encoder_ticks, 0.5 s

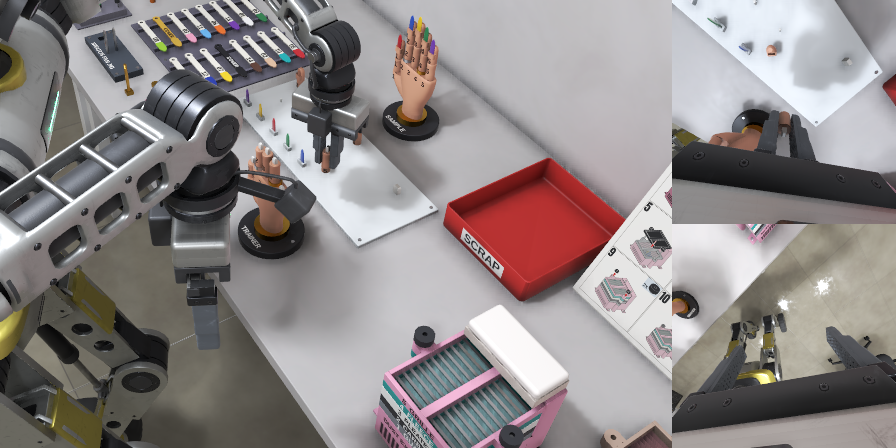R joints -6 122 37 121 -48 95 -135, 296 -274 1157, 0 0 -100, 0 -100 0, 110. L joints 107 37 -121 97 -78 68 110, 468 183 915, 1 0 -100, 84 -55 1, 16. Torso joints 408. Base. Camera 334 -767 1758, 11 68 -72, 99 -10 6
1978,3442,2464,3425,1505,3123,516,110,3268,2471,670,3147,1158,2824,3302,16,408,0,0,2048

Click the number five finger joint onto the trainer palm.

1979,3442,2464,3424,1505,3124,516,110,3291,2471,729,3219,1161,2879,2865,0,408,0,0,2048
